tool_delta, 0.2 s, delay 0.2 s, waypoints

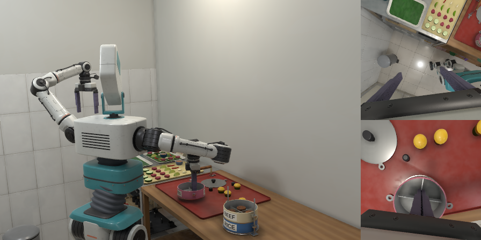R 55 711 1832, 0 100 0, 14 0 -99, 2. L -560 283 2067, 0 100 0, 87 0 -49, 128. Base. Camera 1568, -1 17 99, 100 3 0

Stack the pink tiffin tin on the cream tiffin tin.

R504514459501500500498 L500501500 B500500500
